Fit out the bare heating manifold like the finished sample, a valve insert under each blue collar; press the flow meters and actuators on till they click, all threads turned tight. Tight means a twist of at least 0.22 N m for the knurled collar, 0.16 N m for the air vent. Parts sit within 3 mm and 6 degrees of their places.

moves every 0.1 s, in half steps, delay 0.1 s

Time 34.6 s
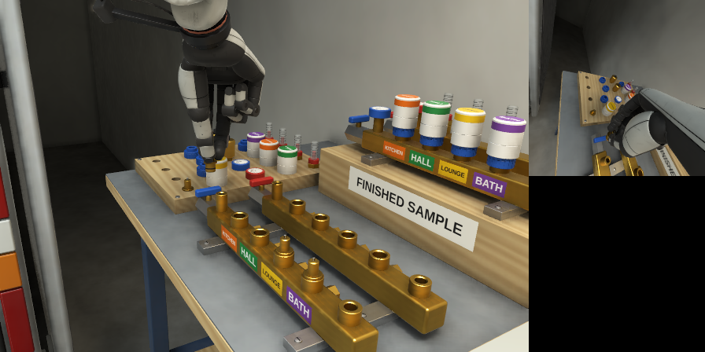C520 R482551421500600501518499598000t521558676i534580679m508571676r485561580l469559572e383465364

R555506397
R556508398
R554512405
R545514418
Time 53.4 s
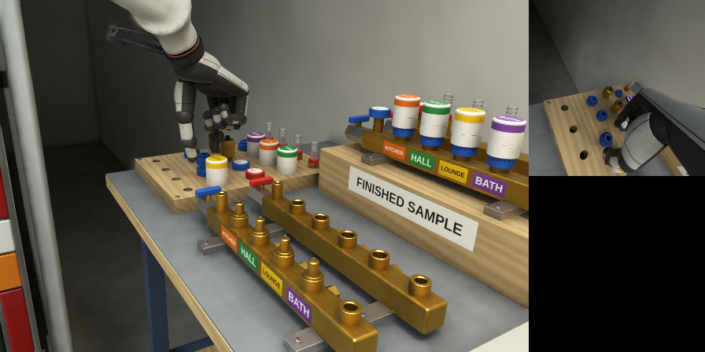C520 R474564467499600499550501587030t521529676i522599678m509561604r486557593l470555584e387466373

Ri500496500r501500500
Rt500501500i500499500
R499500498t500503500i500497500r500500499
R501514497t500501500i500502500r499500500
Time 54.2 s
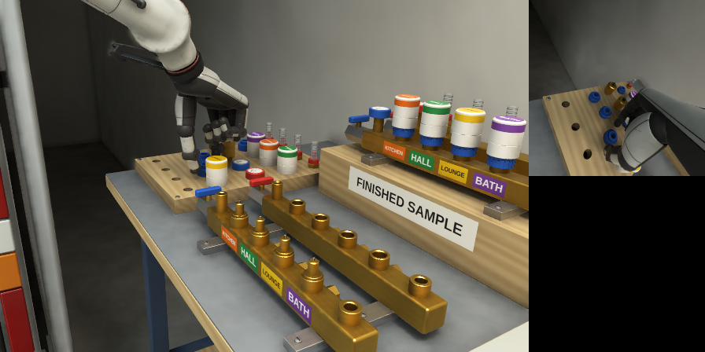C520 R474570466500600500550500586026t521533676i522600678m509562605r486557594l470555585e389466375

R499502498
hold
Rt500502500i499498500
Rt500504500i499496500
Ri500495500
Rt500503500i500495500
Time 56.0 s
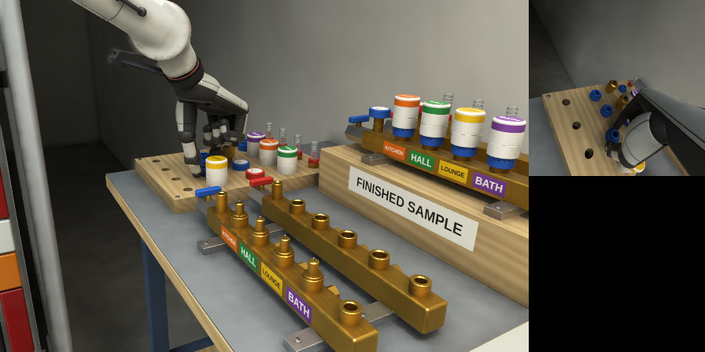C520 R474572467500600500550500586015t522540676i522591677m509561596r486558586l470557577e389466375

R501474497500498500500m500500496r500501496l500501497
R501450494500496500500m500501497l500501497
R506426481500494500500m500501498r499502498
R512416465500490500500m500502498l500501499
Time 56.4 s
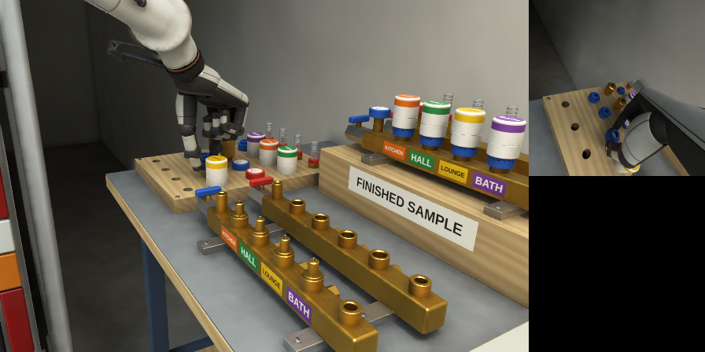C520 R474567466500600500549500587015t522540676i522591677m510562591r486559581l469558573e388466374

R523430438500488500500
R532452415501486502500r500502499
R539476401501486502500
R542492396498486501500
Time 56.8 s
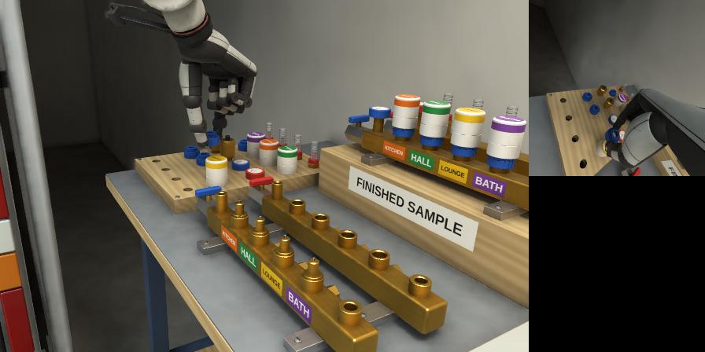C520 R480552452501600501540499591016t522540676i522591677m510564589r486561580l469559572e384465368

R542500391498486501500
R543500390498486501500
R542500391498486501500
R543502390497486502500
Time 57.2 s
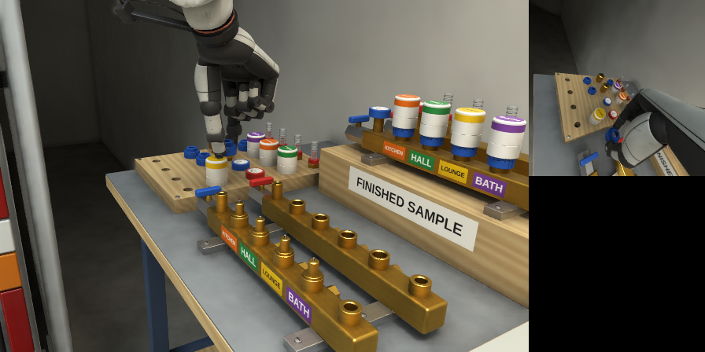C520 R489551429501600501531498595016t522540676i522591677m510564589r486561580l469559572e388465366

R543502390497486502500
R543502393498486501500
R542500391498486501500
R542500391498486501500
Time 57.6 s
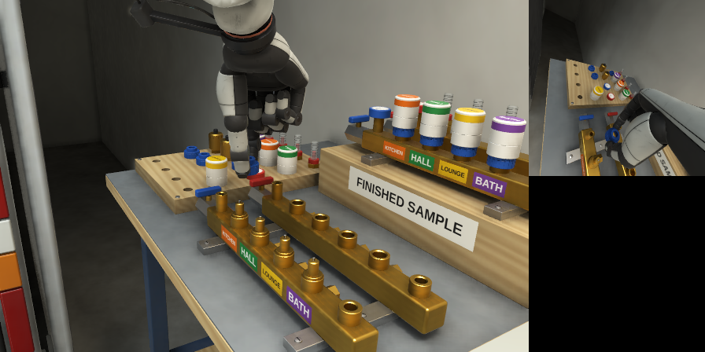C520 R497551409501600501522499598016t522540676i522591677m510564589r486561580l469559572e395467364

R542502391498486501500
R542502391497486502500
R543502393497486502500
R540504395498488501500
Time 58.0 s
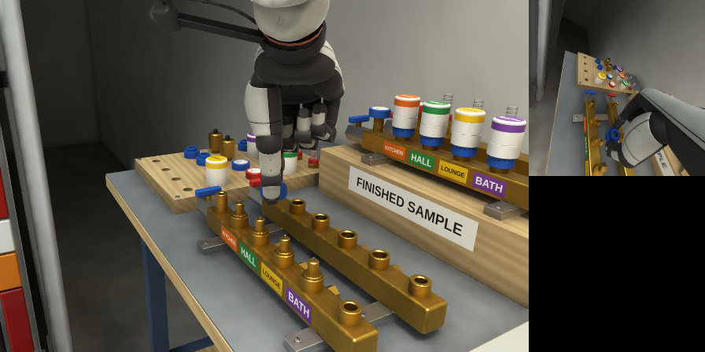C520 R507551386501600501511499599016t522540676i522591677m510564589r486561580l469559572e406471359

R535508406498488501500
R529512419498490501500
R522520444498492501500
R512522468
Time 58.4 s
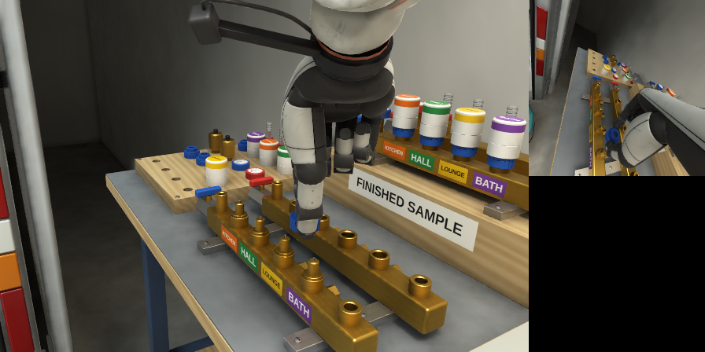C520 R515553365500600501502499600016t522540676i522591677m510564589r486561580l469559572e420478351

R504514488497498499500
R499504496
hold
hold
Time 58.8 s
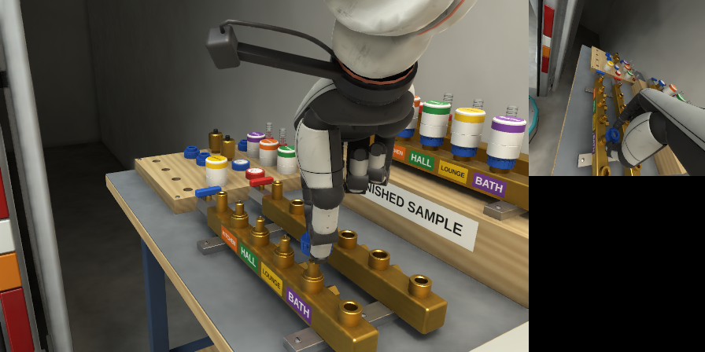C520 R517556362500600501500499600016t522540676i522591677m510564589r486561580l469559572e422479350

hold
hold
R497498502
R495498503
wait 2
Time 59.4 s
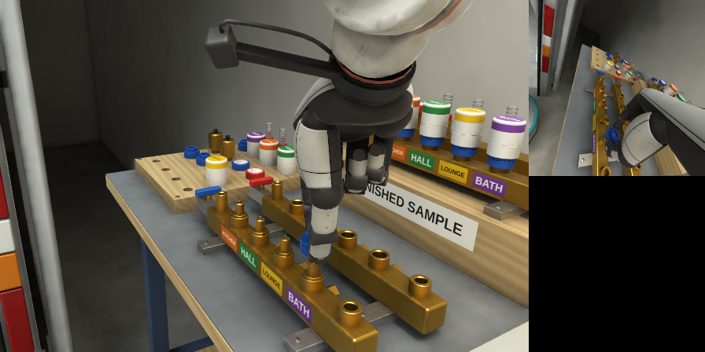C520 R516556362500600500500500600016t522540676i522591677m510564589r486561580l469559572e422479351

hold
R497506499
R497516499
R499520498
R497520499
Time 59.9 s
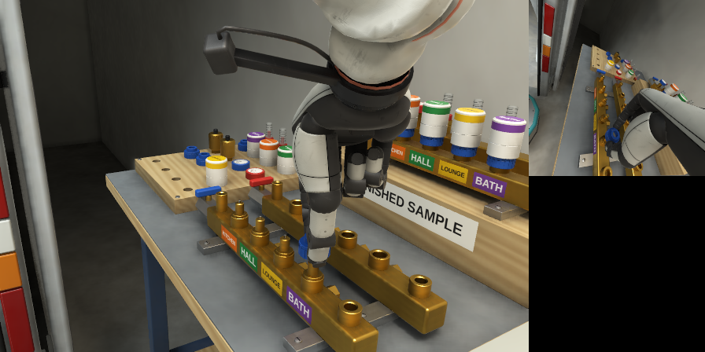C520 R516558362500600500500500600016t522540676i522591677m510564589r486561580l469559572e422479351

R497520499
R497520499
R498516501
R498512501500504500500
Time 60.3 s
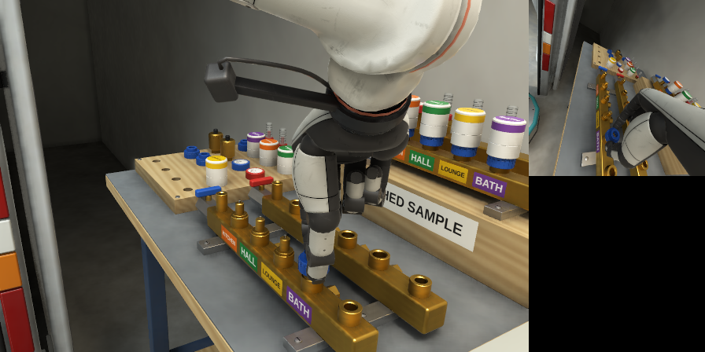C520 R516563362500600500500500600016t522540676i522591677m510564589r486561580l469559572e422480350

R498506501500528500500
R498500501500556500500
R497500499499568498500
R497498499499570498500
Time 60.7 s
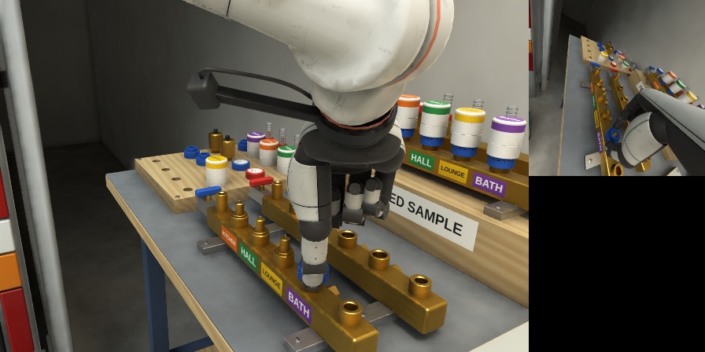C520 R516565362499600500521500598016t522540676i522590677m510564589r486561580l469559572e418477351

R497498499499570498500
R498500501498570497500
R498498501498570497500
R498498501498564497500
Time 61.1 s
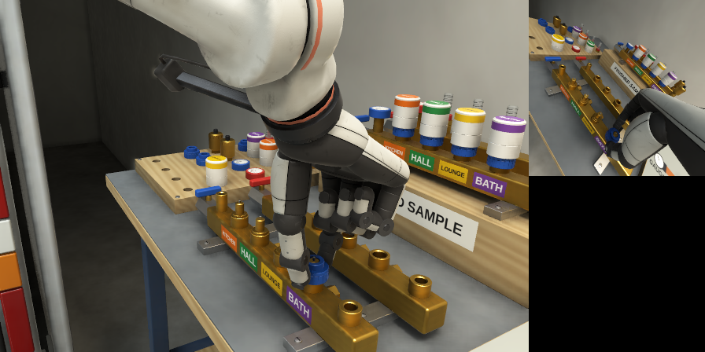C520 R516564362499600500572501569016t522540676i522590677m510564589r486561580l469559572e399468356

R498498501499540496500
R498498501
R498498501499502498500
hold
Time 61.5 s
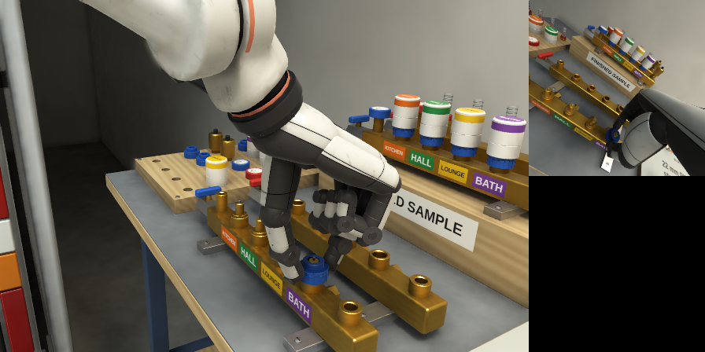C520 R516564362500600501587499550016t521540676i522590677m510564589r486561580l469559572e394467358

hold
Rt501511498i501491498
Rt500504499i500497499
R497500499t500499500i500501500
Rt500499500i500501500
Rt500498500i500501500
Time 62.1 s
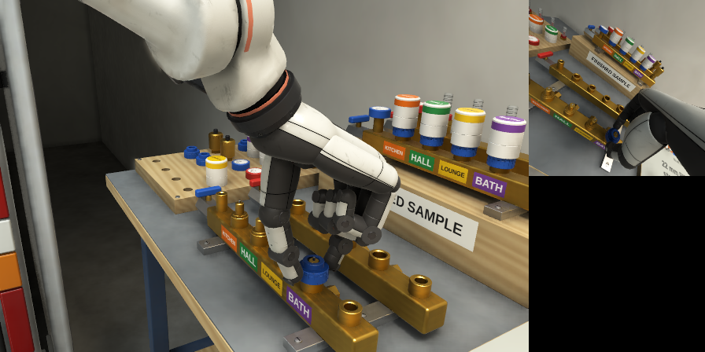C520 R516564362500600500587500550018t521539676i522592677m510564589r486561580l469559572e394467358

Rt500498500i500502500
Rt500494500i500507500m500499502r500499502l500499502
Rt500491500i500511500m500499508r500500505l500500504
Rm499497510r500499506l501497507
Rm499499510r500499504l501499504
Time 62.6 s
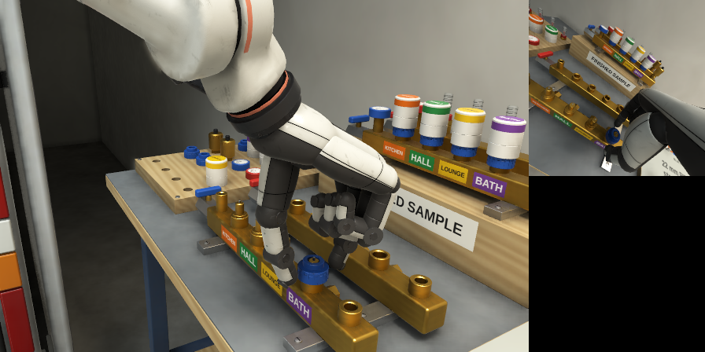C520 R516565361500600500587500550030t521531676i522602678m510562595r486561583l468559575e394467358

Rm499500507r500496506l501498506
Rm500501505r500497505l501499505
Ri500501501r500498505l501498504
R492500496m500500502r500500503l500500502
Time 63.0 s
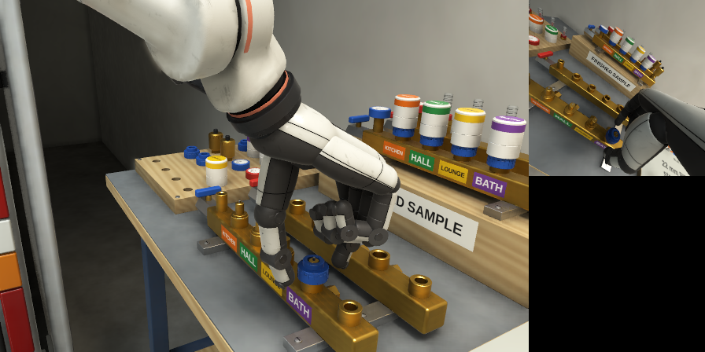C520 R516565361500600500587500550034t521528676i522605678m509562604r486557591l470556583e394467358

R485500489r500500503l500500501
R482500466t500499501
R481500448
R469500448
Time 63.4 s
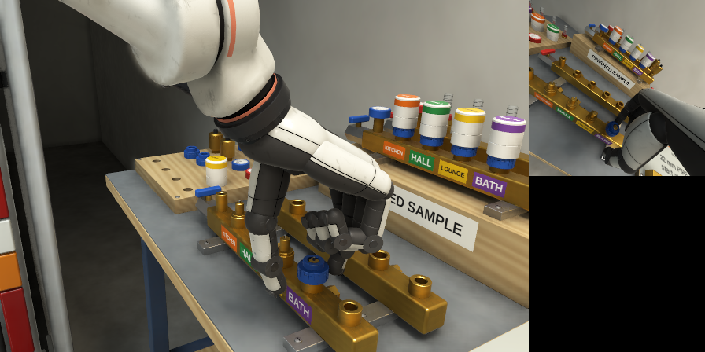C520 R514565356501600500587499550036t521528677i521608679m509562605r486557594l469556584e393466357

R453500467i500496499
R444500497i500494499
R447500525i501493499
R465500551
